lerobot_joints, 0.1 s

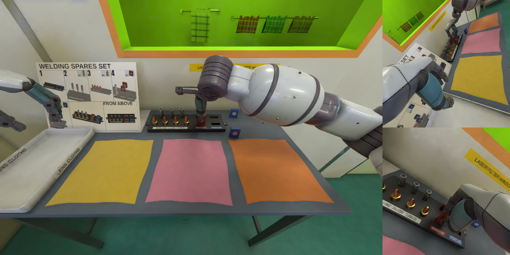R joints 117 38 -73 119 46 -92 73, 752 -42 72, 9 0 -100, 100 0 9, 9, tips 22 41 153, 29 70 155, 5 71 154. L joints 116 94 -59 117 115 -73 -24, 567 447 182, 0 0 -100, -66 75 0, 50, tips 21 -23 153, 30 -93 155, 5 -93 154. Torso joints 244. Base. Head 0 40. Camera 274 0 401, 76 0 -64, 0 -100 0
{"right_j1.pos": 116.9, "right_j2.pos": 38.0, "right_j3.pos": -73.1, "right_j4.pos": 118.6, "right_j5.pos": 46.1, "right_j6.pos": -92.4, "right_j7.pos": 73.3, "right_grip.pos": 8, "right_thumb_x.pos": 21.6, "right_thumb_y.pos": 41.1, "right_thumb_z.pos": 152.5, "right_index_x.pos": 29.4, "right_index_y.pos": 70.5, "right_index_z.pos": 154.7, "right_middle_x.pos": 5.4, "right_middle_y.pos": 71.1, "right_middle_z.pos": 154.1, "left_j1.pos": 116.3, "left_j2.pos": 93.8, "left_j3.pos": -59.0, "left_j4.pos": 116.8, "left_j5.pos": 114.6, "left_j6.pos": -73.1, "left_j7.pos": -23.9, "left_grip.pos": 42, "left_thumb_x.pos": 21.2, "left_thumb_y.pos": -22.7, "left_thumb_z.pos": 153.3, "left_index_x.pos": 29.9, "left_index_y.pos": -92.9, "left_index_z.pos": 155.0, "left_middle_x.pos": 5.4, "left_middle_y.pos": -93.0, "left_middle_z.pos": 154.3, "t1.pos": 244.5, "forward.pos": 0.0, "left.pos": 0.0, "turn_left.pos": 0.0, "pan.pos": 0.1, "tilt.pos": 40.1}

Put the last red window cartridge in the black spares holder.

{"right_j1.pos": 116.5, "right_j2.pos": 38.0, "right_j3.pos": -73.2, "right_j4.pos": 118.6, "right_j5.pos": 45.6, "right_j6.pos": -92.2, "right_j7.pos": 73.4, "right_grip.pos": 0, "right_thumb_x.pos": 20.6, "right_thumb_y.pos": 52.1, "right_thumb_z.pos": 149.5, "right_index_x.pos": 29.2, "right_index_y.pos": 62.6, "right_index_z.pos": 152.1, "right_middle_x.pos": 5.7, "right_middle_y.pos": 66.7, "right_middle_z.pos": 152.3, "left_j1.pos": 116.3, "left_j2.pos": 93.8, "left_j3.pos": -59.0, "left_j4.pos": 116.8, "left_j5.pos": 114.6, "left_j6.pos": -73.1, "left_j7.pos": -23.9, "left_grip.pos": 42, "left_thumb_x.pos": 21.4, "left_thumb_y.pos": -22.8, "left_thumb_z.pos": 153.3, "left_index_x.pos": 29.9, "left_index_y.pos": -93.0, "left_index_z.pos": 154.9, "left_middle_x.pos": 5.4, "left_middle_y.pos": -93.0, "left_middle_z.pos": 154.2, "t1.pos": 244.5, "forward.pos": -0.1, "left.pos": 0.0, "turn_left.pos": 0.0, "pan.pos": 0.1, "tilt.pos": 40.1}
